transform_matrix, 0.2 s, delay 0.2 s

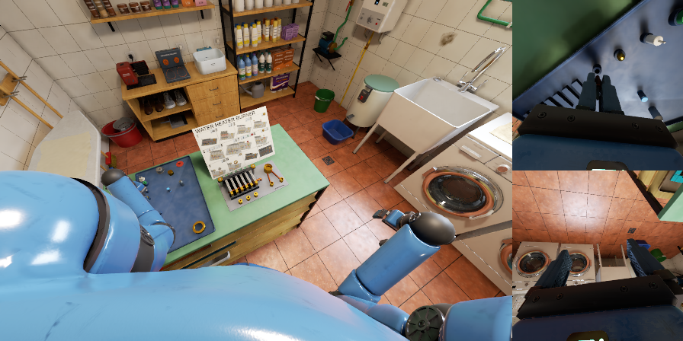R 389 -409 1107, 37 -23 -90, 53 85 0, 94. L 316 631 935, 0 0 -100, 100 -10 0, 12. Base. Camera 100 17 1718, 55 13 -82, 23 -97 0
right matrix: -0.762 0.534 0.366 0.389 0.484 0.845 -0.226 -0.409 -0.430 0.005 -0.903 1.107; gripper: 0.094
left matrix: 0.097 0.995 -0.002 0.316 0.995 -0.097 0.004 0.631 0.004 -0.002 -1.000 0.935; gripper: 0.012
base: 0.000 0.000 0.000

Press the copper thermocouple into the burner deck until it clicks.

right matrix: -0.762 0.534 0.366 0.389 0.484 0.845 -0.226 -0.410 -0.430 0.005 -0.903 1.106
left matrix: 0.319 0.948 0.002 0.341 0.948 -0.319 0.004 0.542 0.004 0.000 -1.000 0.958; gripper: 0.000
